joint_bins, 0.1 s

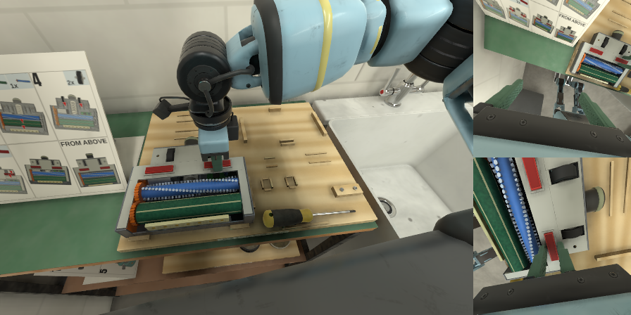R joints 137 17 -104 103 -75 78 -2, 452 -26 81, 0 0 -100, 100 -9 0, 22. L joints 162 58 -89 115 128 -113 65, 358 278 311, 0 0 -100, 0 -100 0, 110. Torso joints 376. Base. Head -12 52. Camera 199 -16 411, 60 -13 -79, -21 -98 0

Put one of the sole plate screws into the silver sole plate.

129 128 129 128 129 129 128 69 128 128 128 128 128 128 128 255 128 128 128 128 128 128
